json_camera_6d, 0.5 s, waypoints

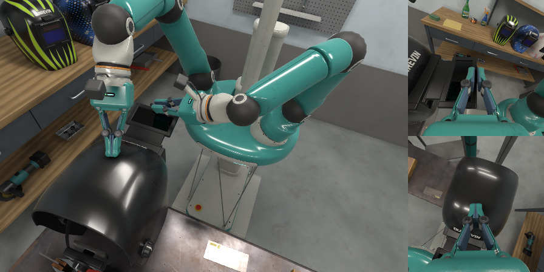R -185 26 467, -8 98 20, -99 -5 -14, 0. L -118 -79 610, -87 -10 48, 33 -84 43, 5. Camera 687, 10 -67 -74
{"right": {"position": [-0.185, 0.026, 0.467], "rotation": [0.128, 0.213, -0.969, -0.988, -0.054, -0.143], "gripper": 0.000}, "left": {"position": [-0.118, -0.079, 0.610], "rotation": [-0.362, -0.535, -0.764, 0.330, -0.840, 0.431], "gripper": 0.005}}

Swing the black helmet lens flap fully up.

{"right": {"position": [-0.186, 0.031, 0.472], "rotation": [0.129, 0.224, -0.966, -0.988, -0.053, -0.144], "gripper": 0.000}, "left": {"position": [-0.119, -0.081, 0.602], "rotation": [-0.368, -0.488, -0.791, 0.331, -0.864, 0.378], "gripper": 0.000}}
